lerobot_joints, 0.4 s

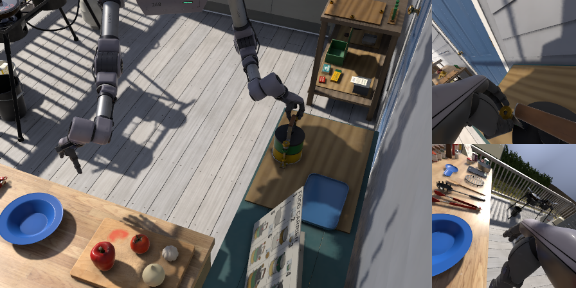R joints 53 6 34 -20 -109 142, 577 -420 261, 13 -3 -99, -84 -53 -9, 96, tips 15 -12 123, 26 105 124, 5 106 125, -16 106 122, -40 102 103. L joints -8 15 98 -23 -97 116, 344 471 155, 17 7 -98, 39 -92 0, 24, tips 14 -27 124, 22 -66 126, 5 -66 126, -11 -40 66, -27 -38 59. Torso joints 708. Base. Camera 1771 -82 1500, -70 10 -71, 14 99 1
{"right_j1.pos": 52.6, "right_j2.pos": 6.0, "right_j3.pos": 33.6, "right_j4.pos": -19.9, "right_j5.pos": -108.6, "right_j6.pos": 141.7, "right_grip.pos": 100, "right_thumb_x.pos": 15.0, "right_thumb_y.pos": -12.1, "right_thumb_z.pos": 123.1, "right_index_x.pos": 25.9, "right_index_y.pos": 105.4, "right_index_z.pos": 124.4, "right_middle_x.pos": 5.0, "right_middle_y.pos": 106.3, "right_middle_z.pos": 125.3, "right_ring_x.pos": -16.1, "right_ring_y.pos": 106.2, "right_ring_z.pos": 121.7, "right_little_x.pos": -39.7, "right_little_y.pos": 102.0, "right_little_z.pos": 103.2, "left_j1.pos": -7.5, "left_j2.pos": 14.5, "left_j3.pos": 97.7, "left_j4.pos": -23.2, "left_j5.pos": -96.7, "left_j6.pos": 116.0, "left_grip.pos": 25, "left_thumb_x.pos": 14.1, "left_thumb_y.pos": -27.4, "left_thumb_z.pos": 124.4, "left_index_x.pos": 22.2, "left_index_y.pos": -66.4, "left_index_z.pos": 125.8, "left_middle_x.pos": 5.0, "left_middle_y.pos": -66.3, "left_middle_z.pos": 125.5, "left_ring_x.pos": -11.3, "left_ring_y.pos": -39.7, "left_ring_z.pos": 65.5, "left_little_x.pos": -27.1, "left_little_y.pos": -37.9, "left_little_z.pos": 59.1, "t1.pos": 708.2, "forward.pos": 0.0, "left.pos": 0.0, "turn_left.pos": 0.0}

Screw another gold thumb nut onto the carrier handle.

{"right_j1.pos": 52.6, "right_j2.pos": 6.0, "right_j3.pos": 33.6, "right_j4.pos": -19.9, "right_j5.pos": -108.7, "right_j6.pos": 141.7, "right_grip.pos": 100, "right_thumb_x.pos": 15.0, "right_thumb_y.pos": -12.0, "right_thumb_z.pos": 123.1, "right_index_x.pos": 25.9, "right_index_y.pos": 105.4, "right_index_z.pos": 124.4, "right_middle_x.pos": 5.0, "right_middle_y.pos": 106.3, "right_middle_z.pos": 125.3, "right_ring_x.pos": -16.1, "right_ring_y.pos": 106.2, "right_ring_z.pos": 121.8, "right_little_x.pos": -39.7, "right_little_y.pos": 102.0, "right_little_z.pos": 103.2, "left_j1.pos": -6.4, "left_j2.pos": 14.2, "left_j3.pos": 96.6, "left_j4.pos": -23.4, "left_j5.pos": -98.4, "left_j6.pos": 117.5, "left_grip.pos": 6, "left_thumb_x.pos": 16.2, "left_thumb_y.pos": -40.6, "left_thumb_z.pos": 120.4, "left_index_x.pos": 21.7, "left_index_y.pos": -60.5, "left_index_z.pos": 123.3, "left_middle_x.pos": 5.0, "left_middle_y.pos": -61.6, "left_middle_z.pos": 122.5, "left_ring_x.pos": -11.3, "left_ring_y.pos": -39.7, "left_ring_z.pos": 62.6, "left_little_x.pos": -27.1, "left_little_y.pos": -37.9, "left_little_z.pos": 56.1, "t1.pos": 708.2, "forward.pos": 0.0, "left.pos": 0.0, "turn_left.pos": 0.0}
